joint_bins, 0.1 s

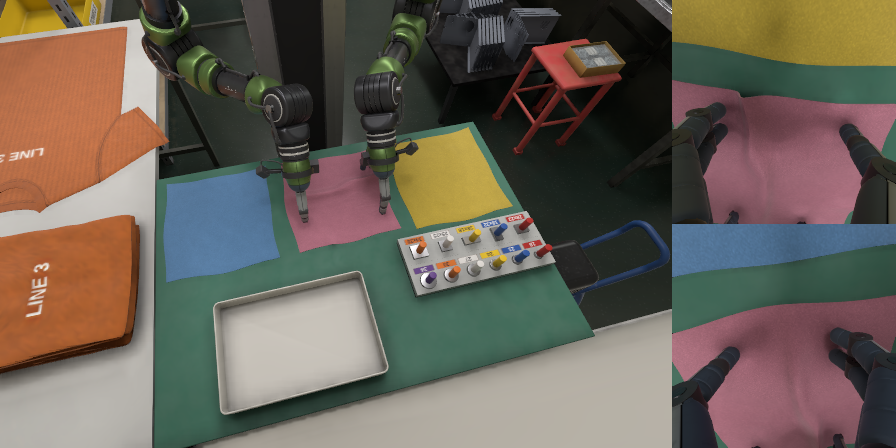R joints -39 -23 125 -27 -73 -136, 324 -79 21, -2 0 -100, -100 7 2, 90, tips 0 -54 146, 12 53 147, -12 53 146. L joints -33 -25 126 -22 -69 -145, 332 101 21, -2 0 -100, 100 1 -2, 114, tips 0 66 146, 12 -65 147, -12 -65 147. Torso joints 630. Base. Camera 758 -100 707, -45 11 -89, 23 97 0

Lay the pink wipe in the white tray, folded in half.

128 128 128 128 128 128 183 128 128 128 128 128 128 128 128 128 127 128 129 128 127 129 193 128 124 128 128 131 128 128 132 128 128 128 128 128
